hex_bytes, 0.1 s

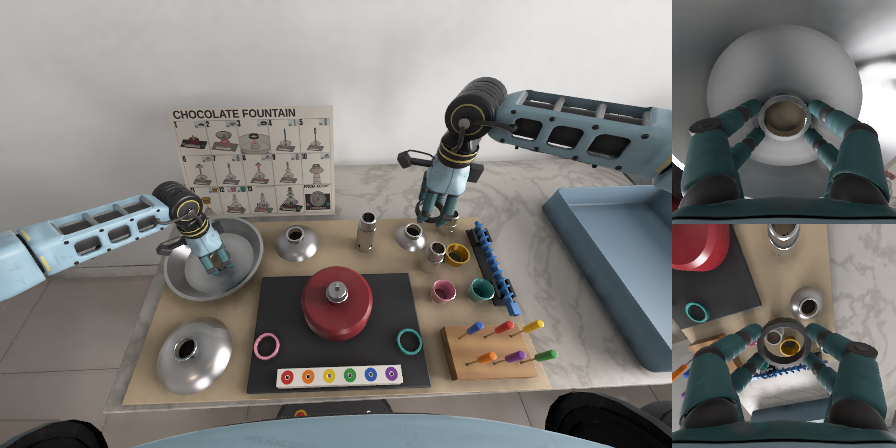R 199 436 357, 0 100 0, 23 0 97, 44, tips 19 -30 131, 19 30 131, -19 30 131, -19 -30 131. L -305 618 338, 0 100 0, -52 0 85, 48, tips 19 33 131, 19 -32 131, -19 -30 131, -19 32 131. Base. Head -3 54. Camera 645, 0 81 59, 100 0 0

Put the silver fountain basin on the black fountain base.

800800800800800800BCC800800800800800800800800800800800800800800800800800800F5B8007BE7E68008627CC80086A7CC8007957CC800800800800800
